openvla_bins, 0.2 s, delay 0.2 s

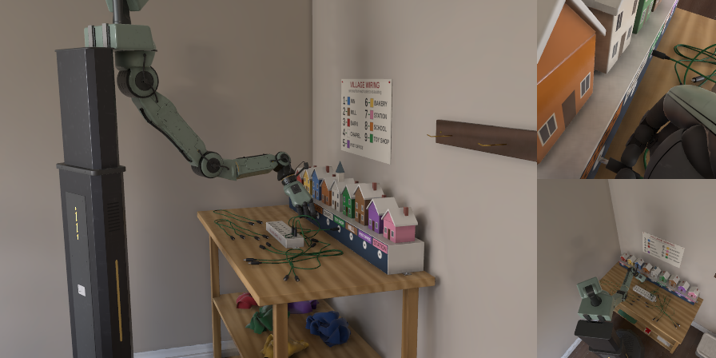R 173 160 2443, 31 86 40, 29 32 -90, 0, tips 23 42 129, 25 65 131, 8 54 75, -13 52 67. Base. Camera 613, -2 -99 -17

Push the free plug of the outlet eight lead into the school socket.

130 127 128 128 128 128 0 128 129 128 128 128 128 128 128 128 128 128 128 128 128 128
